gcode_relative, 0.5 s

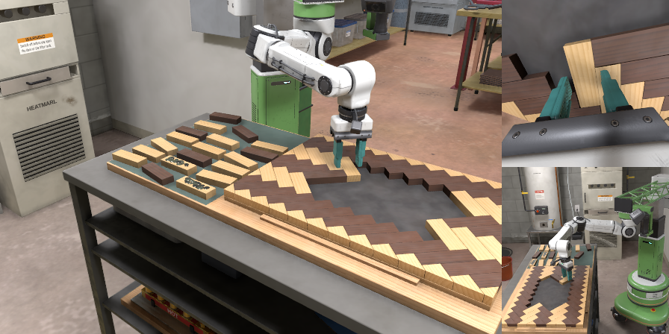R 890 -123 68, 0 0 -100, -17 -99 0, 46. Base. Camera 1894 -658 618, -86 23 -45, 27 96 -2

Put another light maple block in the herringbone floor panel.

G91 G1 X-25.8 Y-4.1 Z23.7 A0.0 B-0.1 C6.3 S46.3
